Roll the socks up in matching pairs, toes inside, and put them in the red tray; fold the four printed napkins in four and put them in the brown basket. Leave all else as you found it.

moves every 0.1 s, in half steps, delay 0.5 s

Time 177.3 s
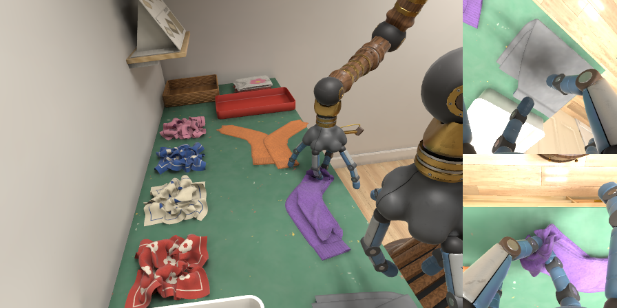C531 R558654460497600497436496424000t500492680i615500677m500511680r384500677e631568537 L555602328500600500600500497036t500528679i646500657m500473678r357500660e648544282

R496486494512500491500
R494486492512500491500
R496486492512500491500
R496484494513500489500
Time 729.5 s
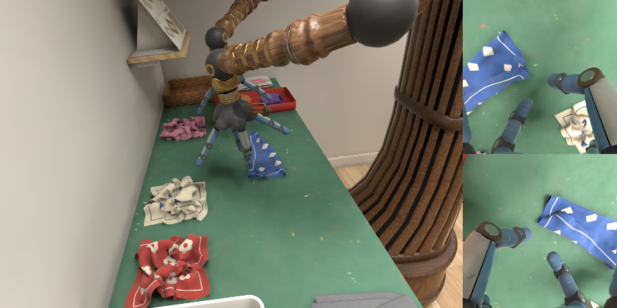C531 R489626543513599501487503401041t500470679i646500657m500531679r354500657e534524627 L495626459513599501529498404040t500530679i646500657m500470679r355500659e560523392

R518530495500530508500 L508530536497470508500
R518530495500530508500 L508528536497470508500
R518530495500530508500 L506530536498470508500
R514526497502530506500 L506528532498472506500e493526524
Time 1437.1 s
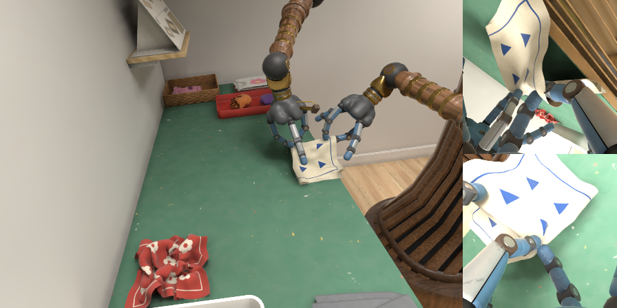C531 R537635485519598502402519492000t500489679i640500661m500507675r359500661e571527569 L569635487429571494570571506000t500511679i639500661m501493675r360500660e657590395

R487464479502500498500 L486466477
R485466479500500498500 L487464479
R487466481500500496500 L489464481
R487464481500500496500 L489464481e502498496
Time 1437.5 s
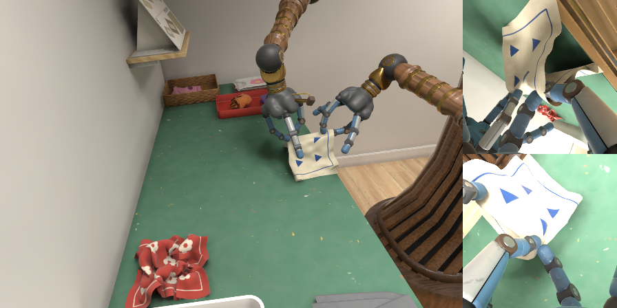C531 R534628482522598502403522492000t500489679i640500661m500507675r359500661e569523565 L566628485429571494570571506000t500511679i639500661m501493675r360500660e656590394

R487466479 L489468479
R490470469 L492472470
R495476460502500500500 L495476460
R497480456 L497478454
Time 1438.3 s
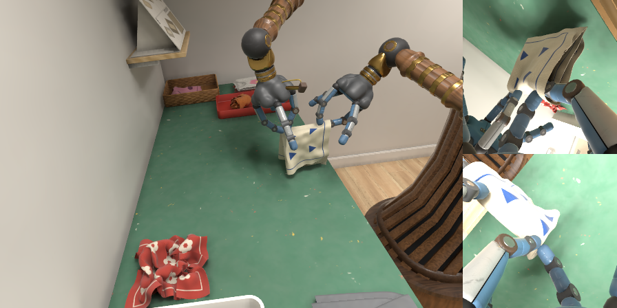C531 R528614471526597502404526492000t500489679i640500661m500507675r359500661e567517552 L560614473429571494570571506000t500511679i639500661m501493675r360500660e655586386

R497480460e511494449 L499478460
R500486476e508496467 L500486476
Re503498484
hold
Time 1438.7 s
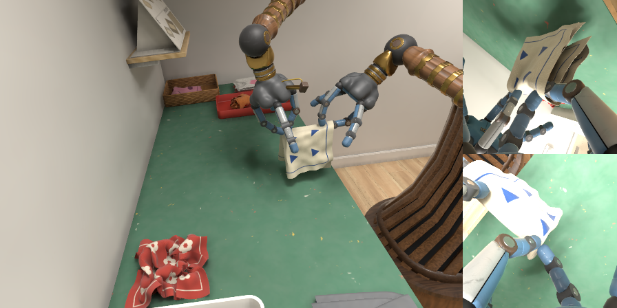C531 R527610460526597503404526492000t500489679i640500661m500507675r359500661e568515541 L559610463429570494570571506000t500511679i639500661m501493675r360500660e657582378

hold
hold
hold
hold
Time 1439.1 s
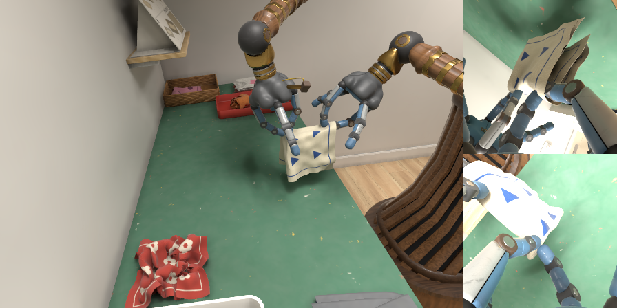C531 R526607454526597503404526492000t500489679i640500661m500507675r359500661e568514534 L558607457429570495570571506000t500511679i639500661m501493675r360500660e659579373

hold
hold
hold
hold
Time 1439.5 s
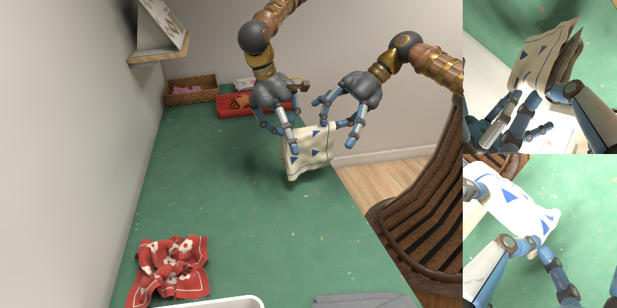C531 R526607454526597503404526492000t500489679i640500661m500507675r359500661e568513535 L558607457429570494570571506000t500511679i639500661m501493675r360500660e659579373

hold
hold
hold
hold
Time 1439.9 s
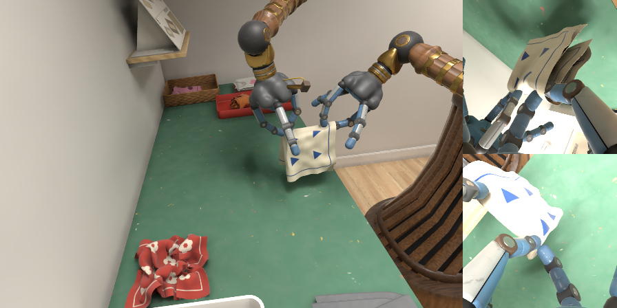C531 R526607454526597503404526492000t500489679i640500661m500507675r359500661e568513535 L558607457429570494570571506000t500511679i639500661m501493675r360500660e659579373

hold
hold
hold
hold
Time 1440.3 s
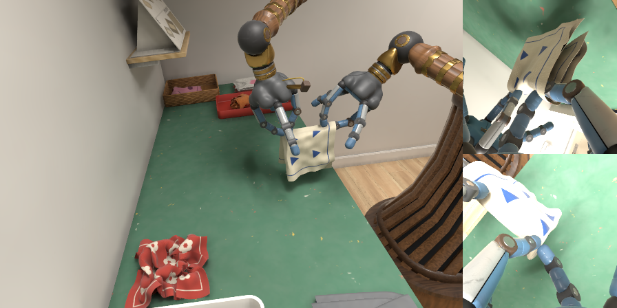C531 R526607454526597503404526492000t500489679i640500661m500507675r359500661e568513535 L558607457429570494570571506000t500511679i639500661m501493675r360500660e659579373

R501510512 L503510512
R499522522 L501522522
R500526526 L500528526
R500524528 L500526528
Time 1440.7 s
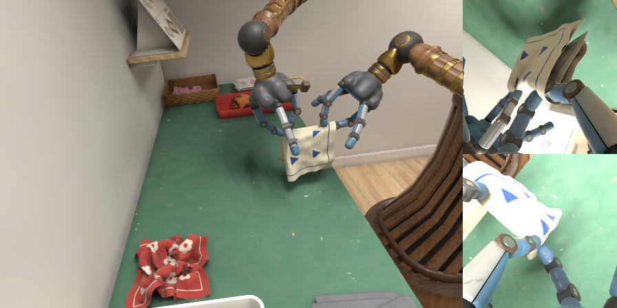C531 R526607454526597503404526492000t500489679i640500661m500507675r359500661e568513535 L558607457429570494570571506000t500511679i639500661m501493675r360500660e659579373

R500522538 L500520538
R497516548 L499516548
R496512556e497506540 L500512554
R498512556e497504540 L500514556
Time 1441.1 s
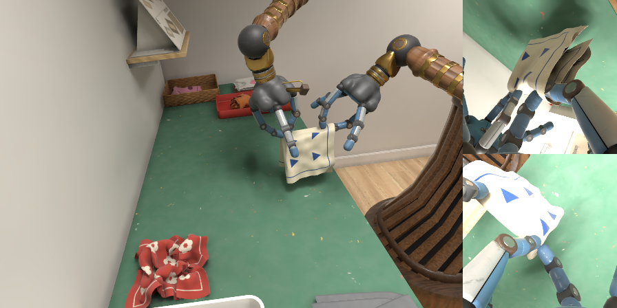C531 R526611458526597503404526492000t500489679i640500661m500507675r359500661e568516537 L558612460429571494570571506000t500511679i639500661m501493675r360500660e658581376

R498512554e498506538 L498512554
R497512552e500508536 L497514552
R497512550e500506532 L499512550500500500500
R497512548 L499512548
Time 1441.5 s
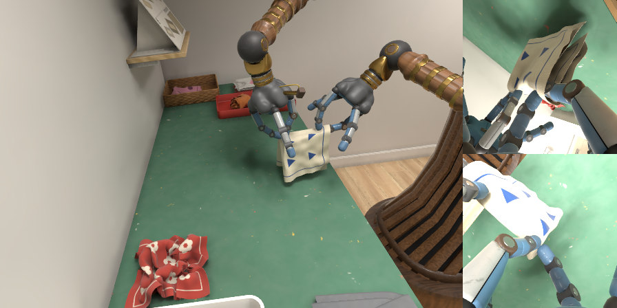C531 R525616467525597503404526492000t500489679i640500661m500507675r359500661e568518546 L557616470429571494570571506000t500511679i639500661m501493675r360500660e656585384

R497512546 L499512546
R499512546 L499512546
R497512546 L499512546
R497512544 L499512546
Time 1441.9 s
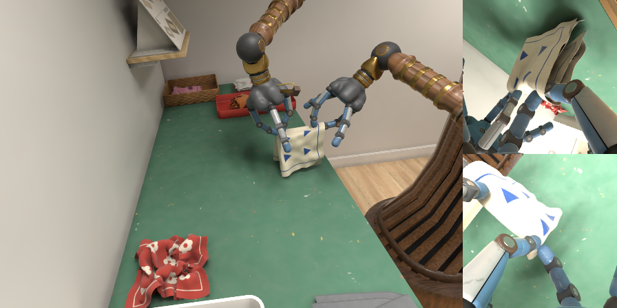C531 R524619478525597503404526492000t500489679i640500661m500507675r359500661e567519556 L556619481430571494571571506000t500511679i639500661m501493675r360500660e654590396

R499512546 L499512544
R499512546e504504526 L499512546
R497512548e504502526 L497512548
R495512550e506506528 L497512550
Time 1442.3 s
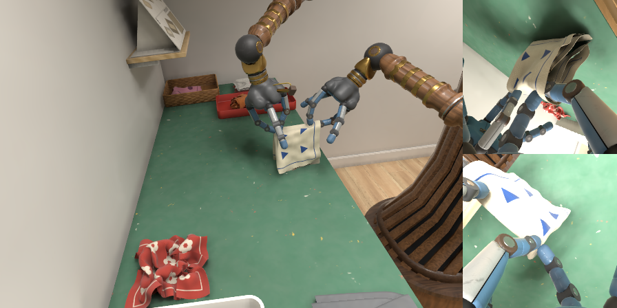C531 R523622489525597502404526492000t500489679i640500661m500507675r359500661e568521564 L555622491430571494571570506000t500511679i639500661m501493675r360500660e654594406

R497514552e508508530 L497512552
R497514552e508508528 L497512552
R497512550e508508526 L499512550
R497512548e508508526 L499514548e463492522
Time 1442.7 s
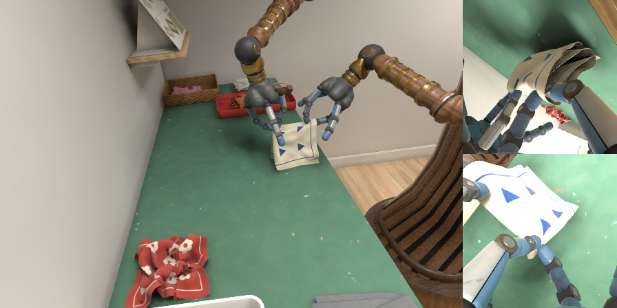C531 R523625499525597502404526492000t500489679i640500661m500507675r359500661e569522572 L554625502430571494571570506000t500511679i639500661m501493675r360500660e655597418

R499516542e507510520 L499516544e455488511
R498520534e507512512 L498518536e463490512
R498522532e507512508 L498520532
R498520532500500500500e507512508 L498520532
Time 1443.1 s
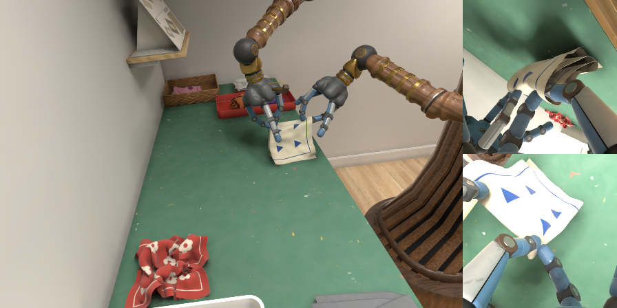C531 R522629511525597502404526492000t500489679i640500661m500507675r359500661e571523580 L554629513430571493571570506000t500511679i639500661m501493675r360500660e655598430

R500520532e506514506 L498520532
R500522532e506514506 L500520534
R498522532 L498520532
R498520532 L498520530
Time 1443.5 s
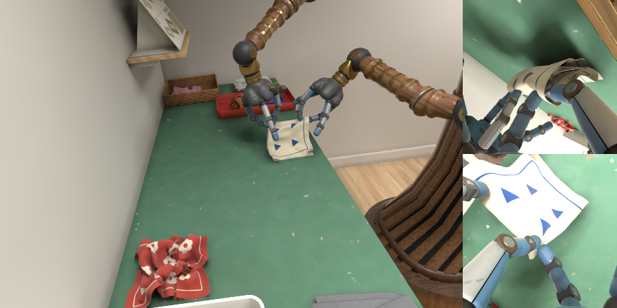C531 R521633519526597502404526492000t500489679i640500661m500507675r359500661e573525584 L553633522430571493571571506000t500511679i639500661m501493675r360500660e647596433

R500518528 L500518530
R500518526 L500516526
R500516524 L502516524
R500516524 L502516524
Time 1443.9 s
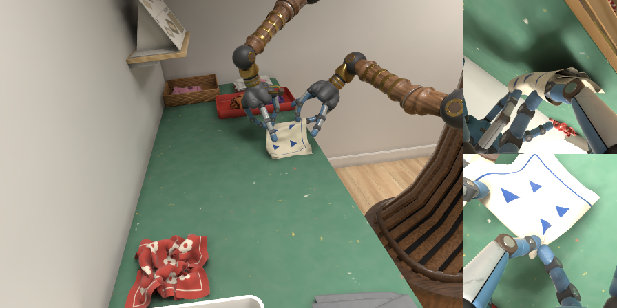C531 R520639527526597502404526492000t500489679i640500661m500507675r359500661e574527588 L552638529429571493570571506000t500511679i639500661m501493675r360500660e641594438

R500516524 L500516524
R500516526 L500516524
R500516526e502504498 L502516526
R500514526e502504498 L500514526
